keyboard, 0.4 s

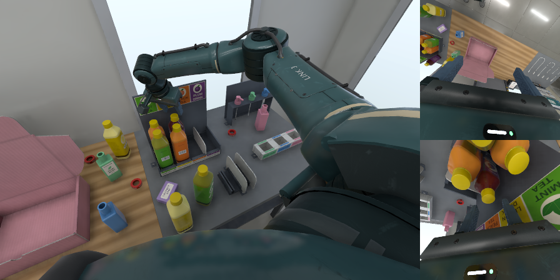R -141 394 541, 13 91 39, -95 1 31, 52. L -480 -42 4, 0 100 0, -81 0 -59, 110. Base. Head -36 46. Camera 622, 0 72 70, 100 0 0

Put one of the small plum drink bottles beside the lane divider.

R> d2 f8
